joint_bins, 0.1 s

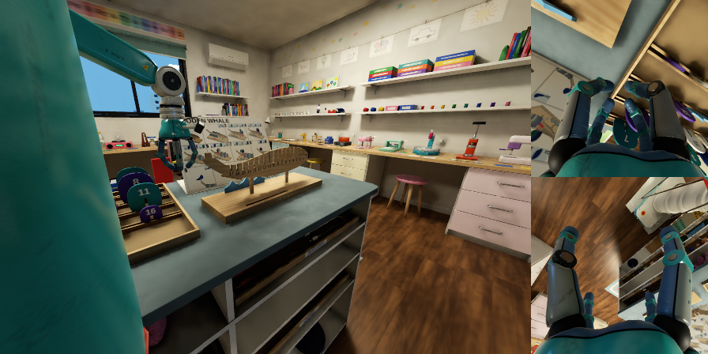R joints 123 68 -89 110 -54 91 156, 371 -196 1179, 0 0 -100, 0 100 0, 126, tips 0 -73 123, 72 0 123, 0 72 123, -72 0 123. L joints 73 124 -96 108 -74 67 -111, 251 620 968, 1 0 -100, -26 -96 0, 25, tips 0 19 123, 20 0 123, 0 -19 123, -19 0 123. Torso joints 449. Base. Head 52 17. Camera 134 73 1088, 59 75 -30, 78 -62 0

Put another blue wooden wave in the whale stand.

128 128 128 128 128 128 128 255 128 128 128 128 128 128 128 128 128 128 128 128 127 134 125 130 129 125 100 50 128 128 128 128 128 128 128 128 128 128 128 128 128 128 128 128 128 128
